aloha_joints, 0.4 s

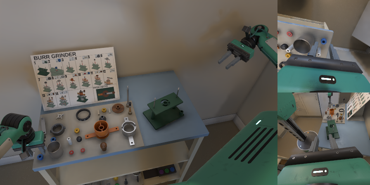R joints 92 47 -84 52 -31 107 -92, 665 -345 304, -31 82 -48, 93 36 1, 36. L joints 81 83 -92 104 86 -80 24, 492 531 61, 1 1 -100, -5 100 1, 39. Torso joints 588. Base. Camera 26 197 841, 69 -15 -71, -18 -98 3
[1.422, 1.441, -1.607, 1.810, 1.498, -1.390, 0.424, 0.35, 1.608, 0.818, -1.460, 0.905, -0.548, 1.869, -1.609, 0.33, 0.588, 0.000, 0.000, 0.000]

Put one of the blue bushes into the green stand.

[1.367, 1.425, -1.628, 1.792, 1.473, -1.319, 0.428, 0.35, 1.608, 0.818, -1.460, 0.906, -0.548, 1.869, -1.609, 0.33, 0.588, 0.000, 0.000, 0.000]
